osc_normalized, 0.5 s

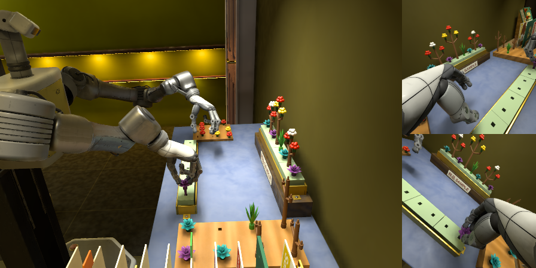R 569 -183 95, 1 0 -100, 99 13 1, 15, tips 16 33 135, 26 63 136, 7 67 136, -11 46 64. L 630 141 112, -9 -41 -91, -92 39 -9, 62, tips 12 -12 134, 25 -89 136, 7 -90 135, -11 -44 71. Base. Camera 640 -918 586, -2 91 -42, 100 0 -5

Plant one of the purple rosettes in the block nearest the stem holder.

[-0.003, 0.003, -0.020, 0.000, 0.000, 0.000, 0.98, -0.006, 0.002, 0.005, 0.000, 0.000, 0.000, 0.000, 0.000, 0.000, 0.000, 0.000, 0.000, 0.000, 0.000, 0.000, 0.000, 0.000, 0.000, -0.19, 0.000, 0.000, 0.000, 0.000, 0.000, 0.000, 0.000, 0.000, 0.000, 0.000, 0.000, 0.000, 0.000, 0.000, 0.000]
